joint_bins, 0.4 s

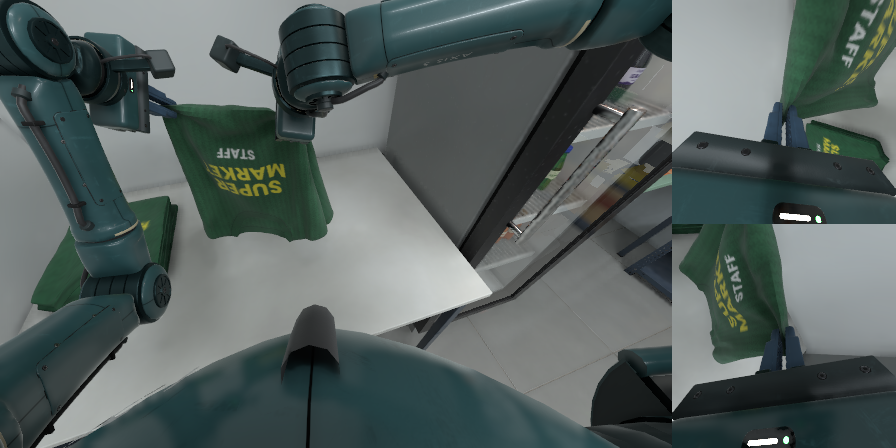R joints 118 16 -105 106 -121 61 14, 533 48 1231, 76 28 -58, 63 -11 77, 7. L joints 49 9 1 112 13 -110 87, 572 255 1232, 77 -6 -63, -62 12 -77, 7. Torso joints 497. Base. Head -4 48. Camera 109 -8 1422, 67 -5 -75, -7 -100 0

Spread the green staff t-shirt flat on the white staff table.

128 129 128 128 128 128 128 13 128 128 127 128 128 128 128 15 128 116 160 149 128 128
